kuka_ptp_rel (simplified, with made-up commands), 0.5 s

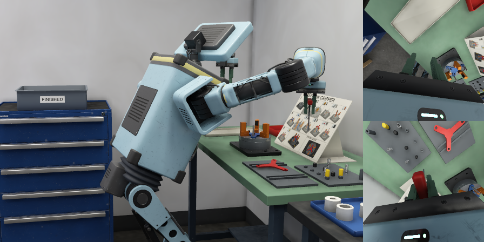R joints 147 50 -103 98 -70 98 -8, 501 -289 233, 0 -1 -100, -82 57 -1, 17. L joints 149 59 -91 97 111 -114 -109, 456 359 306, 0 0 -100, 49 -87 0, 38. Torso joints 405. Base. Camera -628 -1768 487, 36 92 -17, 93 -36 1

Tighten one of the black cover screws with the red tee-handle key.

R: PTP_REL {A1 -4.65, A2 -9.38, A3 7.70, A4 4.42, A5 1.01, A6 -0.62, A7 -44.11}
R: GRIP(0.0)
L: PTP_REL {A1 -0.17, A2 0.05, A3 -0.08, A4 0.11, A5 -0.05, A6 0.15, A7 0.01}
SET_torso({t1 1.1})
